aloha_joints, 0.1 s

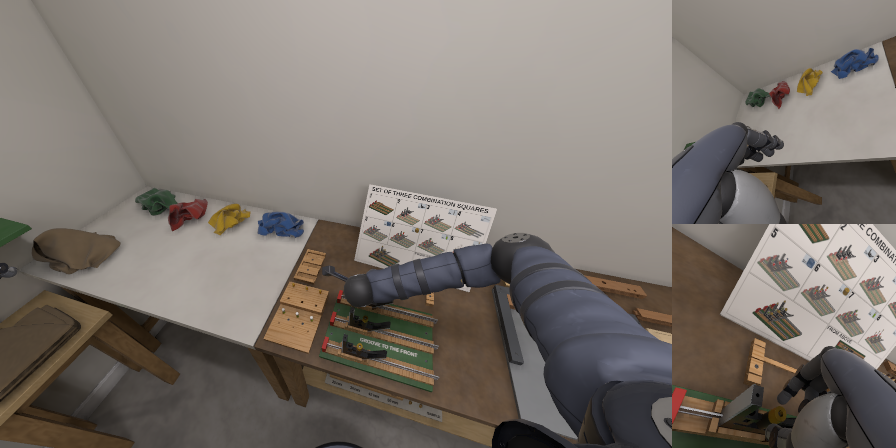R joints 65 36 -107 101 28 -89 129, 503 -219 78, 5 -5 -100, 68 -73 7, 11, tips 13 28 125, 15 65 125, 6 43 68, -10 41 60, -22 40 55. L joints 103 97 -68 133 91 -87 37, 372 371 478, 0 0 -100, -100 0 0, 96, tips 15 12 123, 21 -106 124, 4 -106 125, -13 -107 122, -28 -104 102. Torso joints 891. Base. Camera 131 -19 746, 71 -18 -68, -24 -97 0
[1.797, 1.689, -1.190, 2.321, 1.582, -1.511, 0.642, 1.00, 0.015, 0.012, 0.123, 0.021, -0.106, 0.124, 0.004, -0.106, 0.125, -0.013, -0.107, 0.122, -0.028, -0.104, 0.102, 1.138, 0.631, -1.866, 1.761, 0.483, -1.556, 2.259, 0.12, 0.013, 0.028, 0.125, 0.015, 0.065, 0.125, 0.006, 0.043, 0.068, -0.010, 0.041, 0.060, -0.022, 0.040, 0.055, 0.891, 0.000, 0.000, 0.000]

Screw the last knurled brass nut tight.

[1.798, 1.688, -1.188, 2.325, 1.582, -1.513, 0.646, 1.00, 0.015, 0.012, 0.123, 0.021, -0.106, 0.124, 0.004, -0.106, 0.125, -0.013, -0.107, 0.122, -0.028, -0.104, 0.102, 1.200, 0.748, -1.980, 1.862, 0.319, -1.289, 2.041, 0.11, 0.015, 0.028, 0.124, 0.015, 0.065, 0.125, 0.006, 0.043, 0.073, -0.010, 0.040, 0.065, -0.021, 0.040, 0.058, 0.891, 0.000, 0.000, 0.000]
